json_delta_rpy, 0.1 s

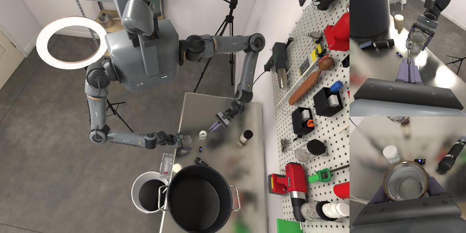R 334 114 43, 16 75 -64, 98 -21 0, 80. L 343 272 144, 14 -76 -63, -98 -18 0, 6. Base. Camera 746 -121 1251, -46 16 -87, 36 93 -1

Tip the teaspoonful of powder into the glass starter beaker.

{"right": {"grip": 1.00}, "left": {"grip": 0.00}}
